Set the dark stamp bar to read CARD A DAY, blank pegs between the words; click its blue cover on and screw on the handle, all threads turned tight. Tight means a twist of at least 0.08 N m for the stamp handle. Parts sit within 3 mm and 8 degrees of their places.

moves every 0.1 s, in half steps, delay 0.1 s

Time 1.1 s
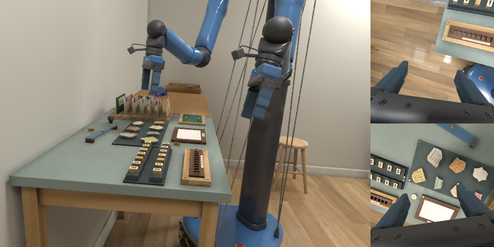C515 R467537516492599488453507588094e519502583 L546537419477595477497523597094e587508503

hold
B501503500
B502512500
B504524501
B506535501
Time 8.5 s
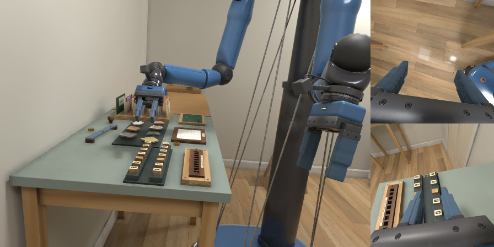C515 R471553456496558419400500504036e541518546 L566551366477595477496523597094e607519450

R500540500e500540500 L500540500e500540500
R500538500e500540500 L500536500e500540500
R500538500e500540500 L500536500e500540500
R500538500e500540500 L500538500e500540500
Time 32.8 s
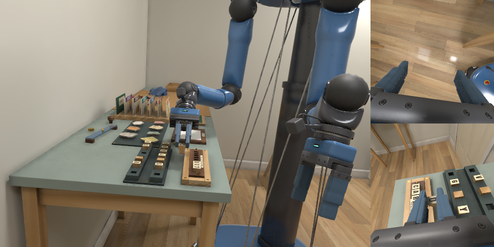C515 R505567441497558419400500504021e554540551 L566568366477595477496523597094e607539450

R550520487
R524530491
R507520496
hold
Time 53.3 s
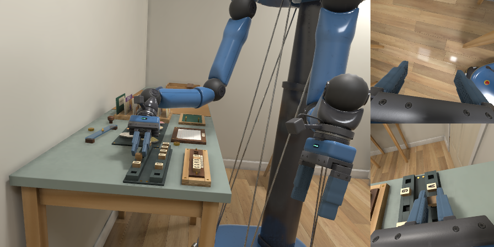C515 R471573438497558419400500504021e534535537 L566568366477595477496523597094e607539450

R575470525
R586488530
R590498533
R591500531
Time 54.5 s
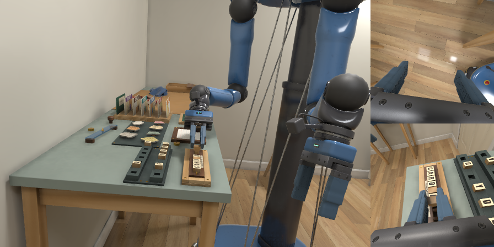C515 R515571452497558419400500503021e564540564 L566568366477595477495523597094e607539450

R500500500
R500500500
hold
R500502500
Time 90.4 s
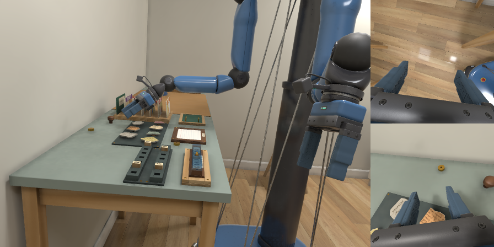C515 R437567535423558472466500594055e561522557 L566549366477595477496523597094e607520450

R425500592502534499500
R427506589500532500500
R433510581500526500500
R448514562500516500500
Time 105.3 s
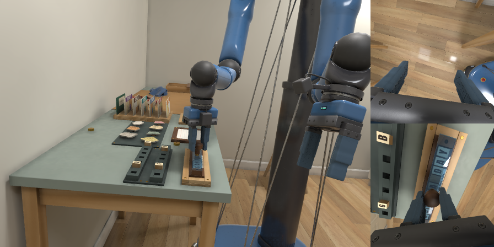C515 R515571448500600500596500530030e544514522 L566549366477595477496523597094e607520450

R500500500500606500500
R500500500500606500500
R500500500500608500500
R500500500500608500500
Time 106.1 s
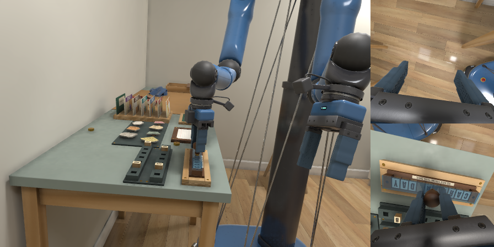C515 R515571448500600500524500403030e544514522 L566549366477595477496523597094e607520450

R500500500500608500500
R500502500500608500500
R500500500502606499500
R500500500500608500500
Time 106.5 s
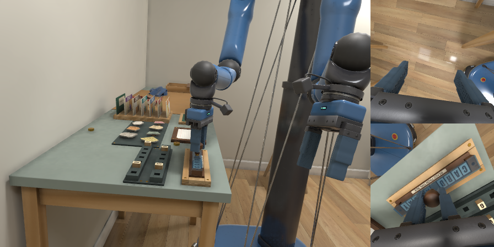C515 R515571448500600500446500416030e544514522 L566549366477595477496523597094e607520450

R501502502500608500500
R500500500502608499500
R500500500502600499500
R500502500500562500500
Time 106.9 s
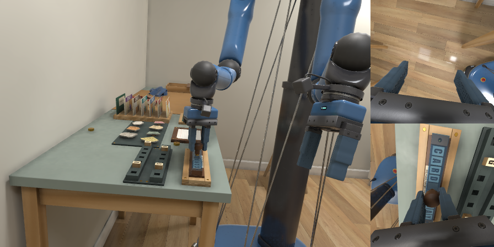C515 R515571448500600500402500482030e544514522 L566549366477595477496523597094e607520450

R500500500500522500500
hold
hold
R500500500500500500510
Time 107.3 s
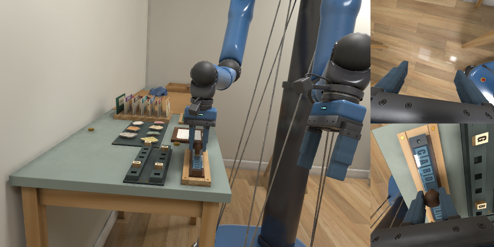C515 R515571448500600500400500510030e544514522 L566549366477595477496523597094e607520450

R500500500500500500507
hold
hold
R500500500500492500500
R501500502500454500500
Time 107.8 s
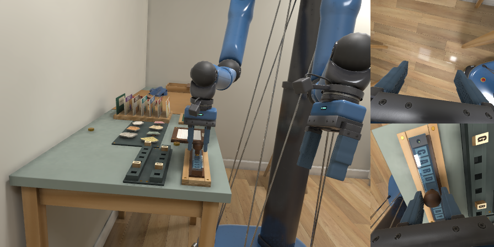C515 R515572448500600500401500510037e544514522 L566549366477595477496523597094e607520450

R501500502500414500500
R500500500500396500500
R500500500499394498500
R500498500499392498500
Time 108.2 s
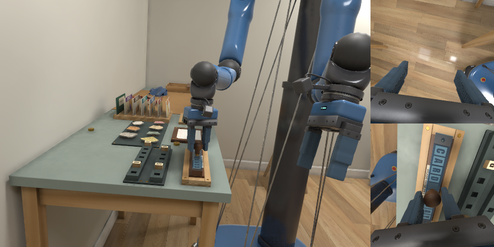C515 R515572448500600500410500457037e544514522 L566549366477595477496523597094e607520450

R500498500500392500500
R500500500500392500500
R500500500500392500500
R500500500500394500500
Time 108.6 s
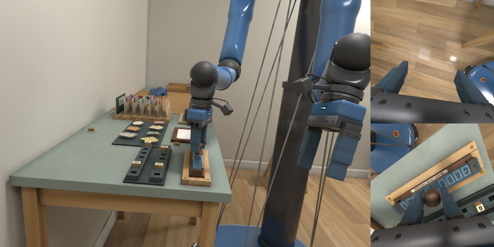C515 R515572448500600500469500405037e544514522 L566549366477595477496523597094e607520450

R500500500500394500500
R500500500500392500500
R500498500500392500500
R501498502500392500500
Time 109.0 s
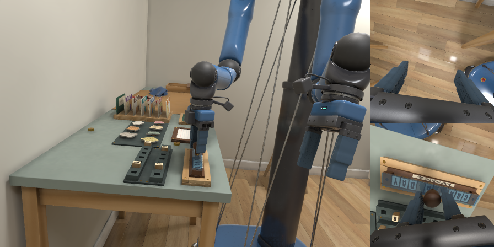C515 R514572448500600500548500412037e544514522 L566549366477595477496523597094e607520450

R501500502499392498500
R500500500499392498500
R500500500500392500500
R500500500500394500500
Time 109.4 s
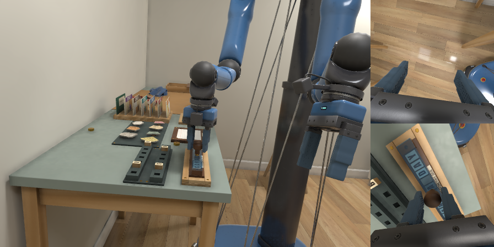C515 R515572448501600500597499475037e544514522 L566549366477595477496523597094e607520450

R500500500500394500500
R500498500498392501500
R500498500498392501500
R501500502500392500500
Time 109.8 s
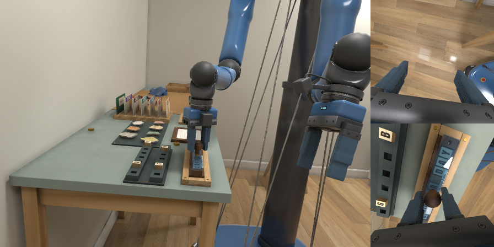C515 R514572448500600500585500553037e544514522 L566549366477595477496523597094e607520450

R500500500500392500500
R500500500500394500500
R500500500500392500500
R500500500500392500500
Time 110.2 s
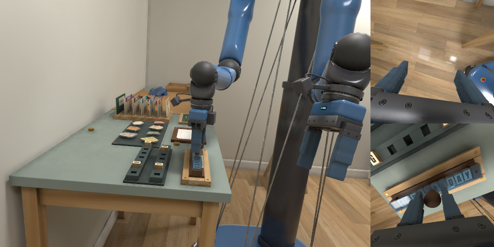C515 R514572448500600500520500598037e544514522 L566549366477595477496523597094e607520450

R500498500500400500500
R500498500500438500500
R500500500498478501500
hold
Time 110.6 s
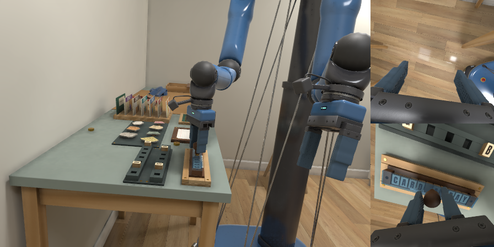C515 R514572448500600500454500589037e544514522 L566549366477595477496523597094e607520450

R501500502500500500488
hold
hold
hold
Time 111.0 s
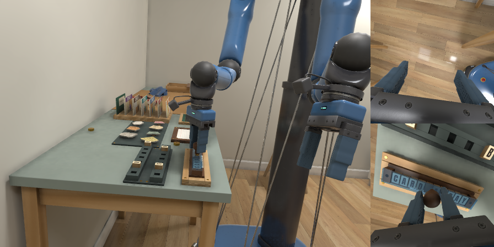C515 R514572448500600500453500588031e544514522 L566549366477595477496523597094e607520450

R500500500500508500500
R500500500500546500492
R500500500500586500500
R500500500500604500500
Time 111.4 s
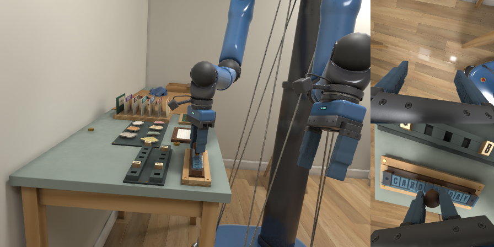C515 R514572448500600500466500594030e544514522 L566549366477595477496523597094e607520450

R500500500500608500500
R500500500500608500500
R500500500500608500500
R500500500500608500500
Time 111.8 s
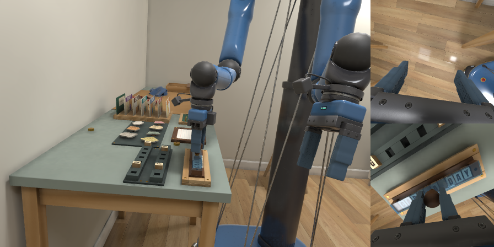C515 R514572448500600500544500590030e544514522 L566549366477595477496523597094e607520450

R500500500500606500500
R500500500500606500500
R500500500500608500500
R500500500500608500500
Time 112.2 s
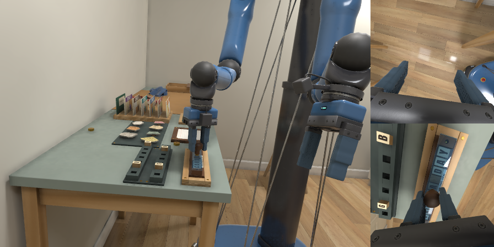C515 R514572448500600500595500530030e544514522 L566549366477595477496523597094e607520450

R500500500500608500500
R500500500500608500500
R500500500500608500500
R500500500500608500500
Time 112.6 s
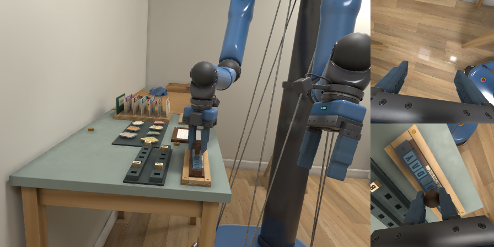C515 R515572448500600500587500451030e544514522 L566549366477595477496523597094e607520450

R500500500500608500500
R500500500500608500500
R500500500500606500500
R500500500500606500500
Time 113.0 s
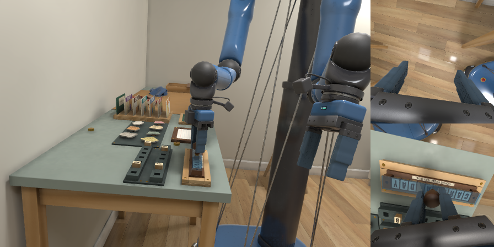C515 R515572448500600500524500403030e544514522 L566549366477595477496523597094e607520450

R500500500500608500500
R500500500500608500500
R500500500500608500500
R500500500500608500500
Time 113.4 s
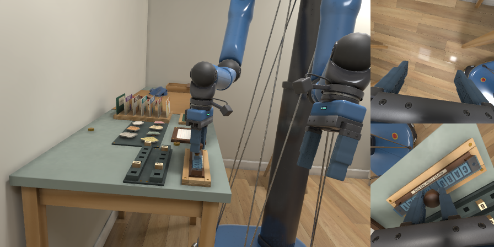C515 R515572448500600500446500416030e544514522 L566549366477595477496523597094e607520450

R500500500500608500500
R500500500500608500500
R500500500500600500500
R500500500500562500500
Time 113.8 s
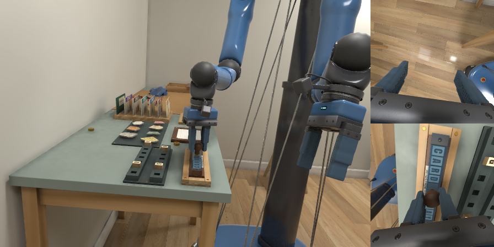C515 R514572448500600500402500482030e544514522 L566549366477595477496523597094e607520450

R500500500500522500500
hold
hold
R500500500500500500510
R500500500500500500507
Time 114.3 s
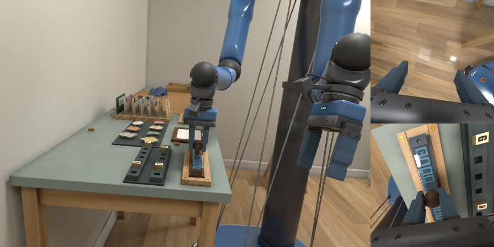C515 R514572448500600500401500510030e544514522 L566549366477595477496523597094e607520450

hold
hold
R500500500500492500500
R500500500500454500500
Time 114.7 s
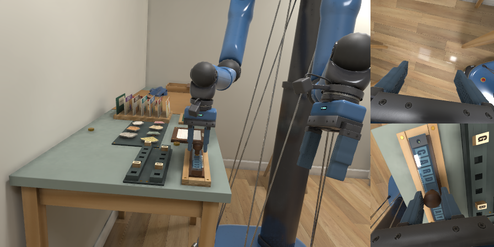C515 R514572448500600500400500509037e544514522 L566549366477595477496523597094e607520450

R500498500500414500500
R500498500500396500500
R500500500500394500500
R501500502500392500500
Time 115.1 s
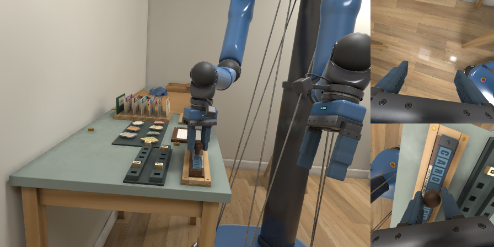C515 R514572448500600500414500448037e544514522 L566549366477595477496523597094e607520450

R501500502500392500500
R500500500500392500500
R500500500500392500500
R500498500500394500500
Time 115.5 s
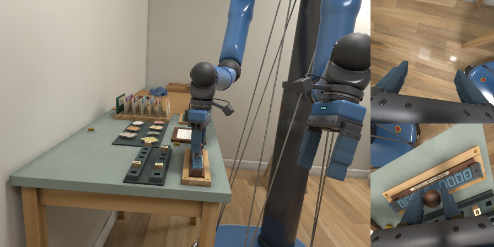C515 R514572448500600500479500402037e544514522 L566549366477595477496523597094e607520450

R500500500500394500500
R500500500500392500500
R500500500500392500500
R501498502500392500500
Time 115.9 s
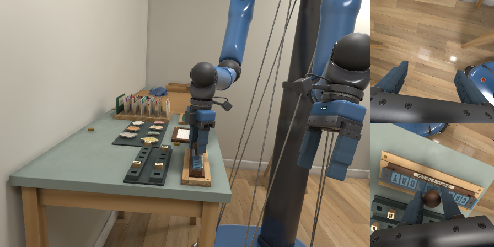C515 R514572448500600500557500418037e544514522 L566549366477595477496523597094e607520450

R501498502500392500500
R500500500502392499500
R500500500500394500500
R502500499500394500500
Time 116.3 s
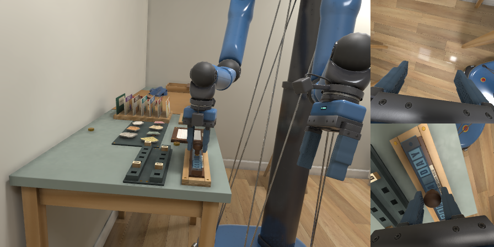C515 R514572448500600500599500485037e544514522 L566549366477595477496523597094e607520450

R500500500500392500500
R500498500500392500500
R500498500500392500500
R500500500500392500500
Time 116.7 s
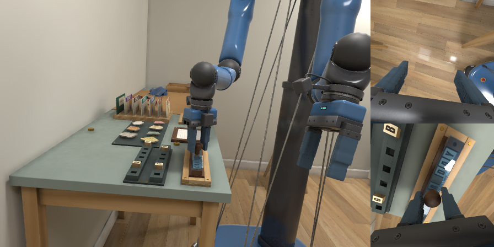C515 R515572448500600500579500561037e544514522 L566549366477595477496523597094e607520450

R500500500500392500500
R500500500500392500500
R500500500500392500500
R500500500498394501500
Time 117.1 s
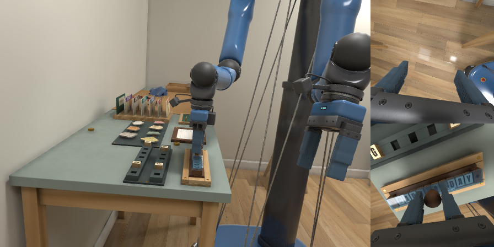C515 R514572448500600501509499600037e544514522 L566549366477595477496523597094e607520450

R500498500498400501500
R501498502500438500500
R501500502500478500500
hold
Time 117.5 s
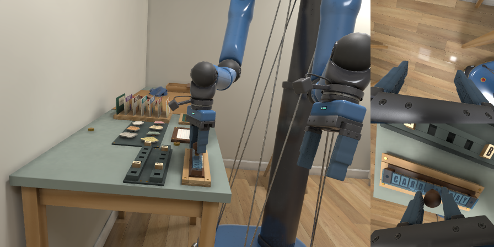C515 R515572448500600500453500588037e544514522 L566549366477595477496523597094e607520450

R500500500500500500488
hold
hold
hold
